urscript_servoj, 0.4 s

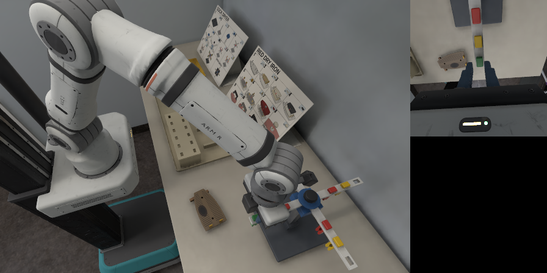R joints 42 30 96 0 55 -43, 469 -371 259, 0 1 -100, 1 -100 -1, 22. Torso joints 569. Base. Camera 305 -519 811, 16 60 -78, 95 -31 -4
servoj([0.7384, 0.5210, 1.6738, 0.0054, 0.9544, -0.7522])
rq_move(204)
set_torso([0.569])
set_base([0.000, 0.000, 0.0000])

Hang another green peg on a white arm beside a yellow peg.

servoj([0.5625, 0.4247, 1.8057, -0.0542, 0.9205, -0.6500])
rq_move(195)
set_base([0.000, 0.000, -0.0001])
